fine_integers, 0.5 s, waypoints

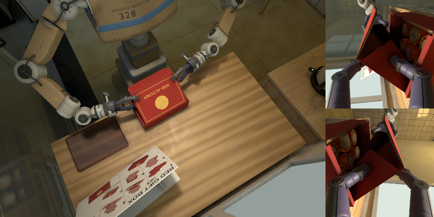R 413 -199 935, 19 98 -7, 1 6 100, 40, tips 0 -28 146, 0 28 147. L 407 -2 936, 23 -97 -7, -2 7 -100, 39, tips 0 29 146, 0 -27 147. Base. Camera 785 -264 1808, -31 16 -94, 49 87 -1
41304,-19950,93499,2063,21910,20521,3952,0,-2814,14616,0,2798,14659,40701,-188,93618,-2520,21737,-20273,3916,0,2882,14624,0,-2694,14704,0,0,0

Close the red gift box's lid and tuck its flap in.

41082,-19951,93473,1937,22254,20310,4042,0,-3363,14626,0,2900,14656,40507,-142,93488,-2447,22074,-19947,4129,0,3320,14528,0,-3031,14584,5,-7,-2
